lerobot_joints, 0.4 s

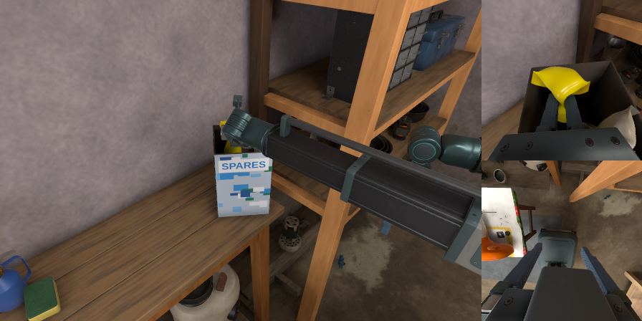R joints -22 4 16 0 -90 22, 441 -25 139, 0 0 -100, 0 -100 0, 80. L joints 4 162 168 41 -54 124, 929 93 233, 63 -49 -61, -62 -79 -1, 10. Torso joints 707. Camera 305 662 748, 58 -56 -58, -70 -72 0
{"right_j1.pos": -21.5, "right_j2.pos": 3.7, "right_j3.pos": 15.6, "right_j4.pos": -0.3, "right_j5.pos": -90.1, "right_j6.pos": 21.5, "right_grip.pos": 100, "left_j1.pos": 3.8, "left_j2.pos": 162.0, "left_j3.pos": 168.0, "left_j4.pos": 41.4, "left_j5.pos": -53.6, "left_j6.pos": 123.7, "left_grip.pos": 13, "t1.pos": 706.6}

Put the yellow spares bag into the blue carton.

{"right_j1.pos": -21.5, "right_j2.pos": 3.6, "right_j3.pos": 15.5, "right_j4.pos": -0.3, "right_j5.pos": -90.1, "right_j6.pos": 21.5, "right_grip.pos": 100, "left_j1.pos": 1.5, "left_j2.pos": 180.7, "left_j3.pos": 186.6, "left_j4.pos": 28.1, "left_j5.pos": -60.5, "left_j6.pos": 132.6, "left_grip.pos": 7, "t1.pos": 706.7}
